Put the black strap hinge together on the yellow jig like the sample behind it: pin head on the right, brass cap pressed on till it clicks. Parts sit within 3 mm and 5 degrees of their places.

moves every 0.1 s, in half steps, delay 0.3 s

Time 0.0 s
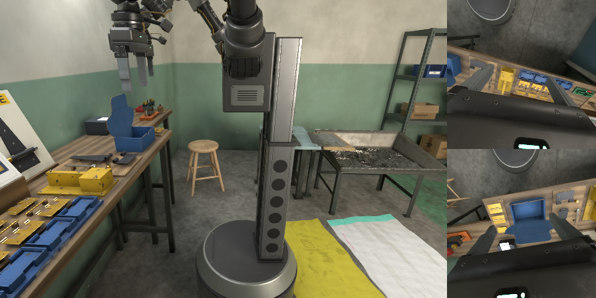C522 R416524517500600500502500400110e457428565 L445521401500600500502500400110e504438379

hold
B500500502
B500500509
B500500518
B500500527
L503500497 B500500535
B500500544
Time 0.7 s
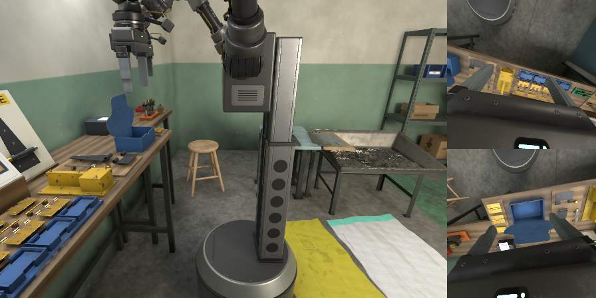C522 R416524515500600500504500400110e457428564 L447521400500600500504500400110e505438378

R501500499 B500500551
R501500499 B500500558
L503500500 B500500564
B500500570
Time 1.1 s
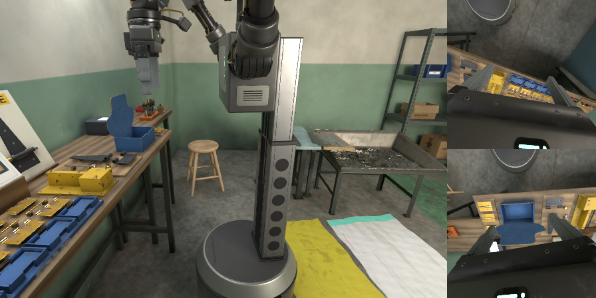C522 R416524502500600500515500401110e452428557 L460521391500600500515500401110e518438376

R501498499 B500500574
B500500578
B500500582
B500500584
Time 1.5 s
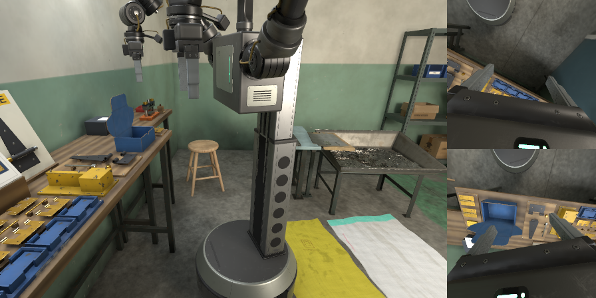C522 R420524480500600500533500406110e445428541 L484521380500600500533500406110e543438376

B500500585
B500500586
B500500585
B500500582
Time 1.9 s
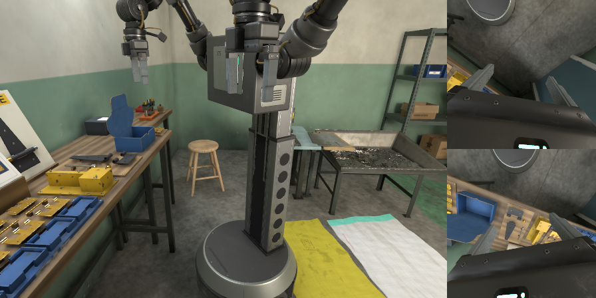C522 R430524455500600500555500416110e440428520 L517521373500600500555500416110e574438383

L501498501 B500500580
B500500576
B500500571
L499500501 B500500566
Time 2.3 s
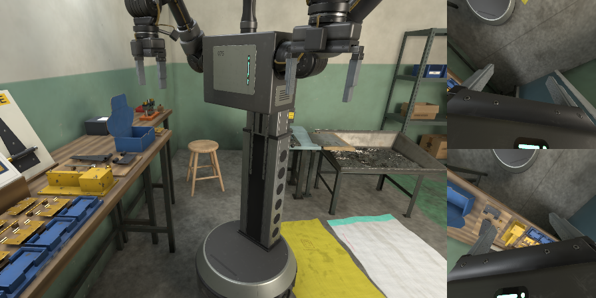C522 R447524432500600500574500432110e441428498 L551521374500600500574500432110e604438398

L497500500 B500500560
B500500553
B500500545
B500500537
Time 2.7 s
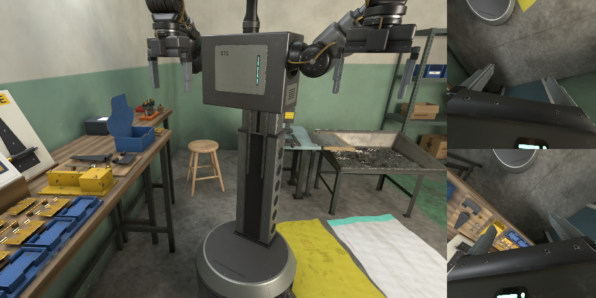C522 R465524417500600500586500449110e445428479 L579521381500600500586500449110e627438416

B500500529
L497500500 B500500520
R496500501 B500500512
L496500499 B503500504
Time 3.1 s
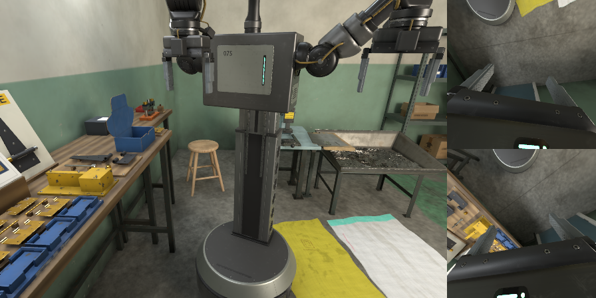C522 R478524409500600500592500460110e450428468 L595521388500600500592500460110e639438430

B512500500
B526500499
B540500499
B551500500
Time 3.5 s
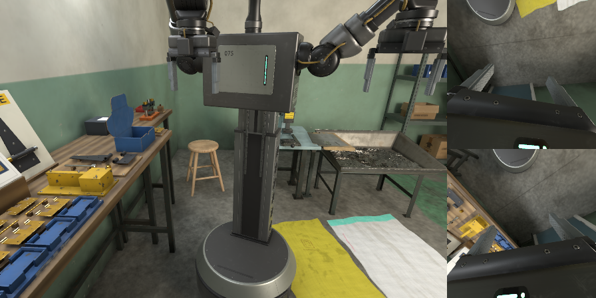C522 R480524408500600500593500463110e452428464 L598521389500600500593500463110e642438434

B559500500
B561500500
B560500500
B554500500
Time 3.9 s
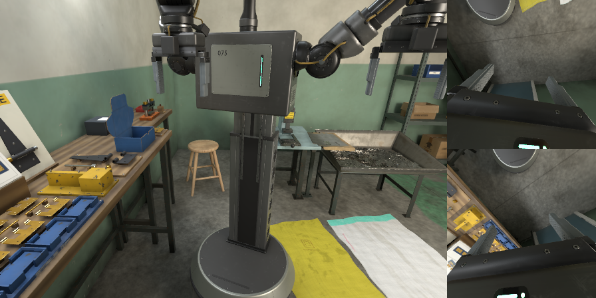C522 R473524391500600500593500463110e446427450 L591521373500600500593500463110e636438420

B545500500
B532500500
B517500500
B505500497
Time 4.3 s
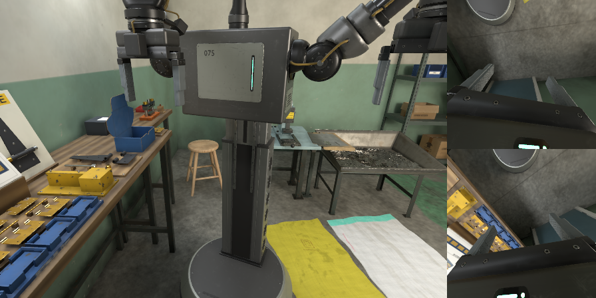C522 R464524368500600500593500463110e437428427 L581522350500600500593500463110e626438397

B500500489
B499500477
L496498499 B500500465
R493504496 B500500454
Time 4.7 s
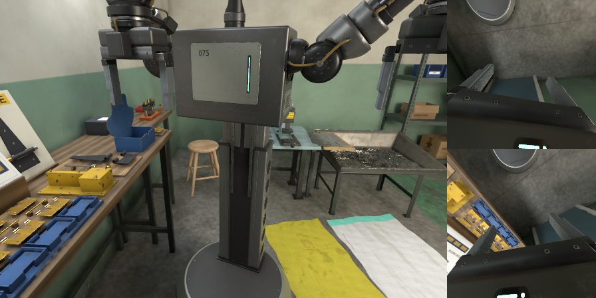C522 R461524362500600500593500462110e434428419 L579522343500600500593500462110e623438389

B500500444
R497500503 L496500501 B500500436
R500498506 B500500429
B500500425
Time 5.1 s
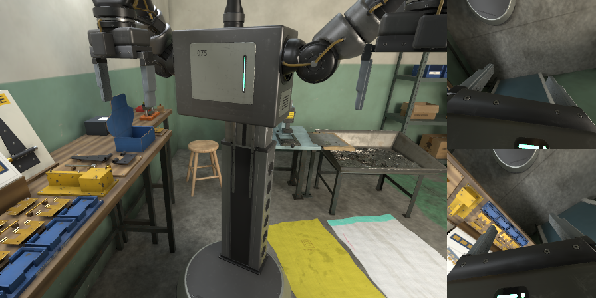C522 R450524369500600500588500452110e430428427 L565521337500600500588500452110e615438379

B500500421
B500500419
R499500501 B500500419
B500500420
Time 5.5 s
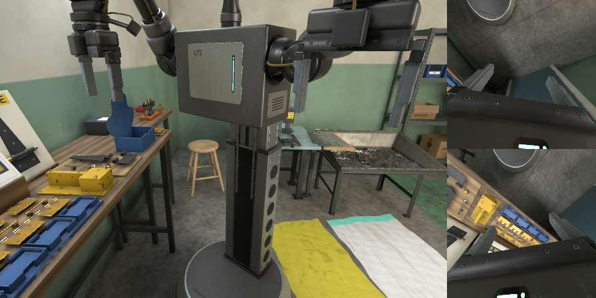C522 R431524384500600500576500435110e423428444 L537521329500600500576500435110e596438360

L500498503 B500500425
B500500430
B500500437
L501500499 B500500446
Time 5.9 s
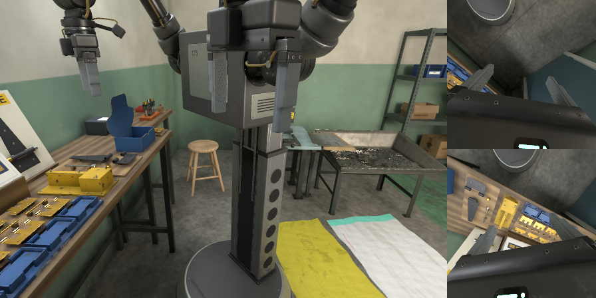C522 R414524405500600500559500419110e421427466 L504521327500600500559500419110e568438343

R501500499 B500500456
R501500499 L503498500 B500500467
B500500478
R503498497 L504500499 B500500489
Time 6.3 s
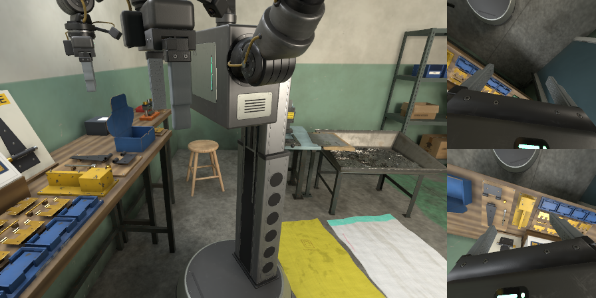C522 R405524424500600500543500410110e423427483 L479521330500600500543500410110e544438334

hold
hold
R501500499
hold
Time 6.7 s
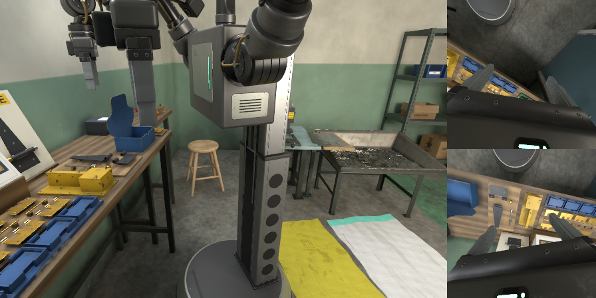C522 R403524429500600500538500408110e424428489 L472521333500600500538500408110e535438333

hold
hold
hold
R496504504500512500470 L504512496507514513460
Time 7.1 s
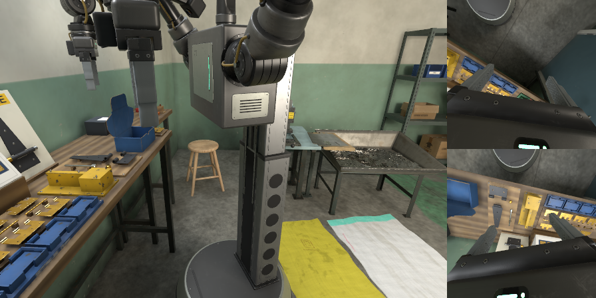C522 R404524429500600500538500408110e424428489 L473521332500600500538500408110e535438332

R492510509500526500500 L508524491516530524460
R486516514500546500500 L511538489523546537460
R482520516500558500500 L510542490526552542460
R476524518500566500500e452526520 L499544501523558545460
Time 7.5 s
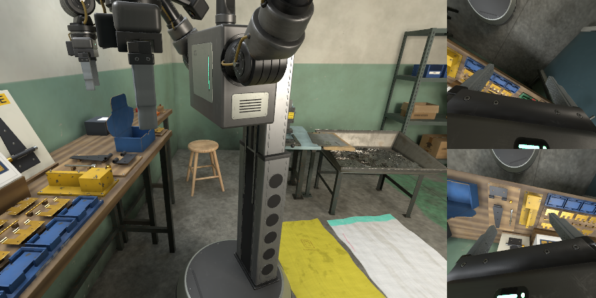C522 R403525430500600500534500406107e424428489 L473522332495600503533505406107e537440331

R475526523500568500500e449530520 L484542510519560547469
R473526524500568500500 L469538523512562548500
R473526524500566500500 L461536531509562548500
R475524523500566500500 L456532538506562548500
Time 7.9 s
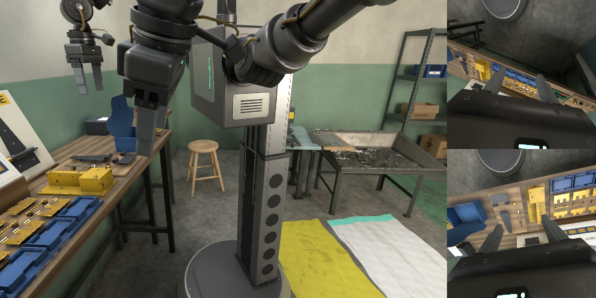C522 R400529432500600500494500400080e417431492 L474531331472592526493525403056e555465319

R476524521500568500500 L455526543506562548500
R476524521500568500500 L449520551502560549500
R475526523500568500500 L442514558497560551500
R475526523500568500500 L438508563493560552500
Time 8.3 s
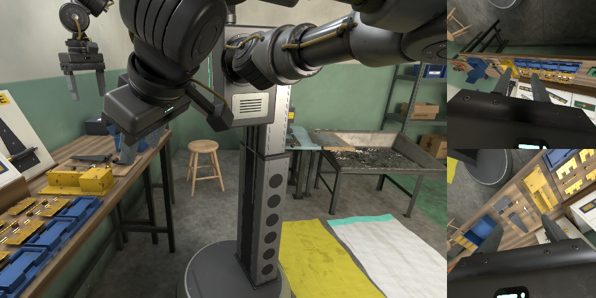C522 R394534437500600500450500414080e409436495 L466538337459578547445520419040e558489313

R475524523501568501500e477518514 L435502565493560552500
R476524521501568501500e480518514 L439498567492560551500
R476524521500568500500e479520516 L442494570492560551500
R475526523500568500500 L448490575487562550500
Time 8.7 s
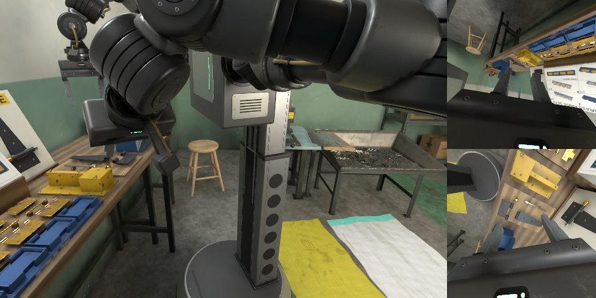C522 R389539442501600500416500446080e403441499 L455540349457564564414494449040e550503308

R473526524499568501500 L449484579485560550500e385536496
R475526523499568501500 L452480582483560548500e395508500
R477524523500568500500 L457478581483560551500e397490502
R477524523500568500500 L461478579483558551500e398484506
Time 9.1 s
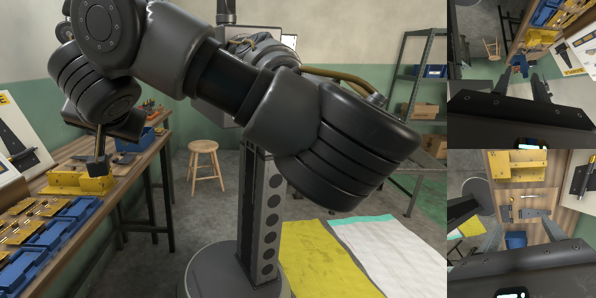C522 R384544446500600500400500490080e399445502 L444539363467555576409460489040e529522305

R476524521500568500500 L464478579483558551500e397474510
R476524521500568500500 L468482575480560548500e401458515
R476524521500568500500 L475482568478560545500e404442517
R476524521500568500500 L482484564476560544500e411430522
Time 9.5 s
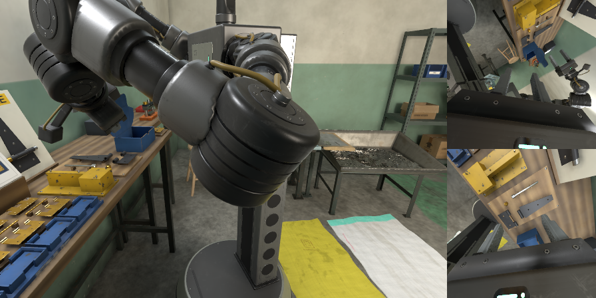C522 R380549450500600500407500537080e394450506 L435535379480555581432433529040e508521306

R480524520500568500500 L485484564475560543500e411424530
R482524518500568500500 L483492559475560543500e414426533
R483526517500568500500 L480504559476562544500e417432541
R482524516500568500500 L473528564483562534500e411446553
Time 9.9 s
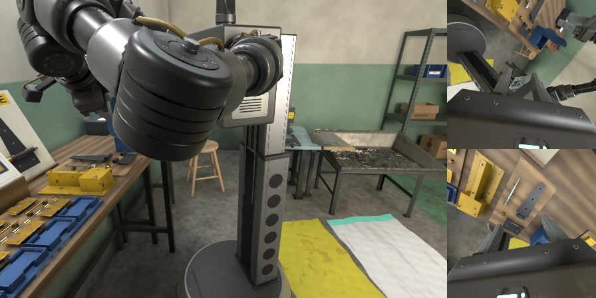C522 R375554454500600500434500575080e390456509 L430532393495563577474424560040e488511310

R482526516500566500500 L466554568490562518500e398462568
R482536516500558500500 L459576567493560513500e393482583
R479550518500548500500 L455586562492558514500e396494588
R480576517501528501500 L455594560490554521500e407502591
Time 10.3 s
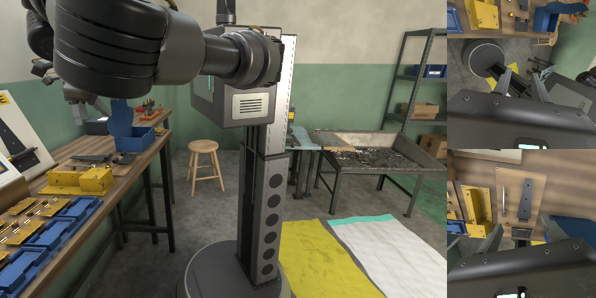C522 R371559458500600500476500597080e387461512 L426534405509574567522433571040e471497318

R486594511e470580502 L454594558490554530500
R494588506500502500500e473578502 L452592557492554540500
R499566501 L449592557495554545500
R500534500 L447590557500548548500
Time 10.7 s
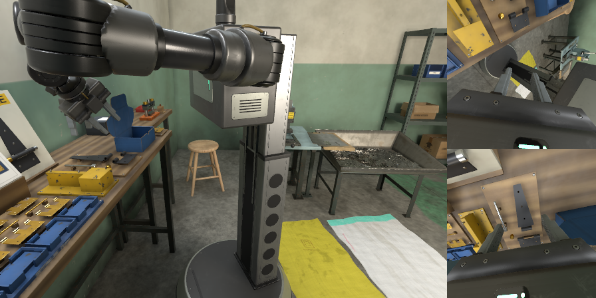C522 R367571461500600500503500600080e383469514 L417552418525579556556441559040e450495336

L445588558504544549500
L442586558512540554500
L442582558516538555500
L452564548517530548500
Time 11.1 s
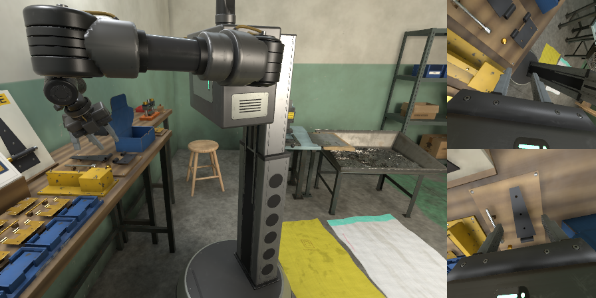C522 R367582462500600500504500600080e379481513 L407570429518587546587464534040e438498352

L466544534516522538500
L482522518511512523500
hold
hold
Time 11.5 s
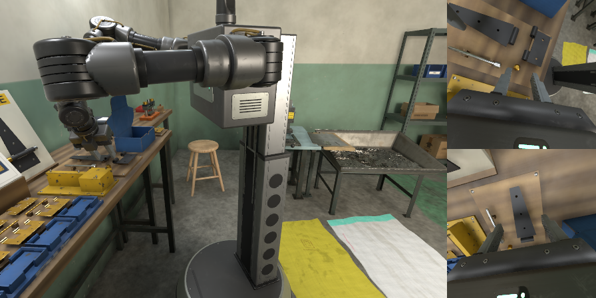C522 R367582461500600500504500600080e379481513 L397585440501586552599494508040e435508358

L500498500500498500500
hold
hold
L501516507500500500482
L501532513500498500500
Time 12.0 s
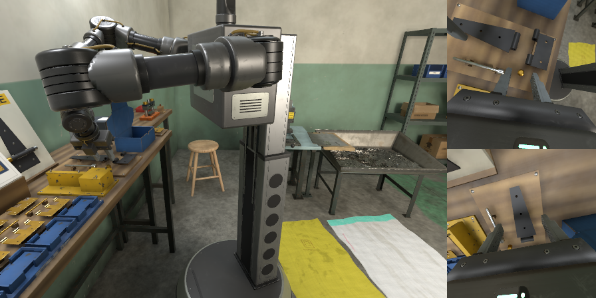C522 R367582461500600500504500600080e379481513 L395587441497584554600500505040e436512357

L500538514
L499532510
L500528508
L500524506
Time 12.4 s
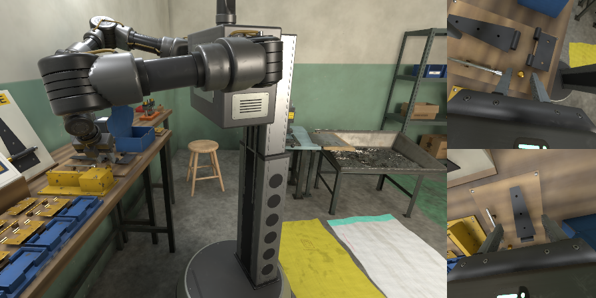C522 R367582461500600500504500600080e379481513 L395591443497584554600500505030e435514358

L500516503
hold
hold
hold
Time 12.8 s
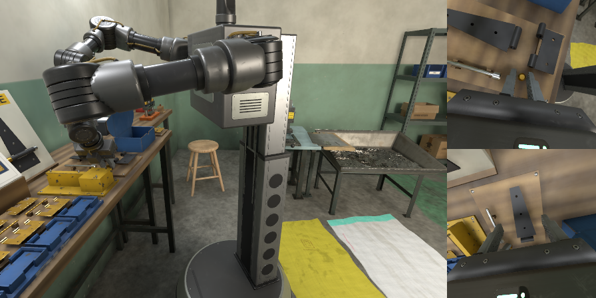C522 R367582461500600500504500600080e379481513 L395596444497584554600500506022e435518360

R500500500500500500486 L500498500500500500478
hold
hold
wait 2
L503500500
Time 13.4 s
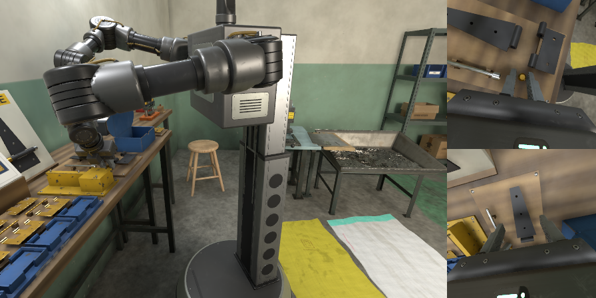C522 R367582461500600500504500600066e379481513 L395597444497584554600500506022e435519361

hold
hold
L500500500
hold
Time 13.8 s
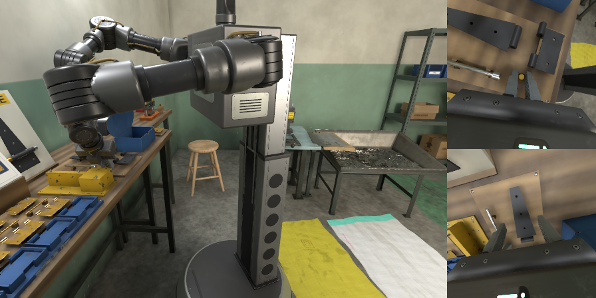C522 R367582461500600500504500600066e379481513 L395597444497584554600500506015e435519361

L500484497
L504454490
L507436484499494499500
L511444480496480496500
R511510500 L517462480493470490500
R527530498 L518472479491464489500
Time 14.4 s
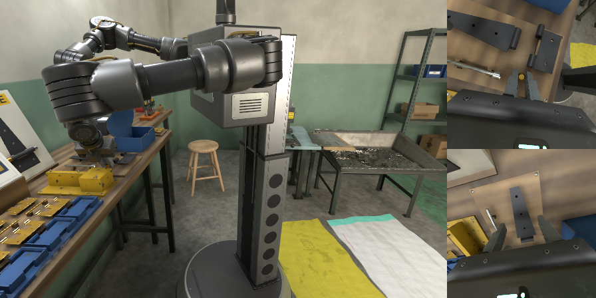C522 R367582461500600500504500600066e379481513 L396593444497584554600500506015e435516359

R535546498 L521476479489462489500
R530552498 L521476479489462489500
R518550499 L520478480490466490500
R508548500 L515484484493474493500
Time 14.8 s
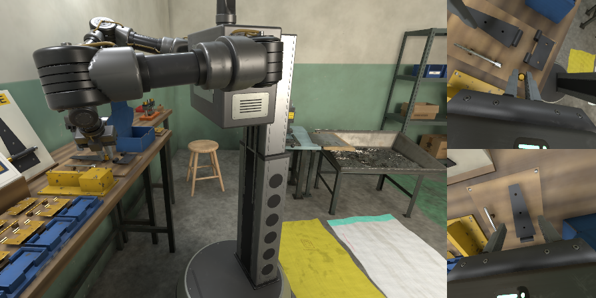C522 R369585461500600500504500600066e379483513 L398584440492586550597496523015e437511354

R503534500 L510490490496484496500
R501518499 L504496496
hold
hold
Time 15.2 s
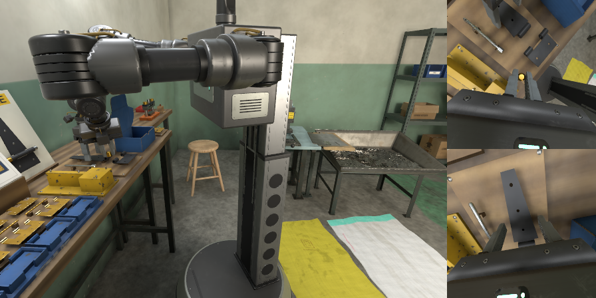C522 R373595461500600500504500600066e377490511 L402580436487590541589492546015e438506353

hold
R500500500499500501460 L497500483499492496500
R499500501499500501460 L494500463496482493500
R500500500500500500460 L493498439493472493500
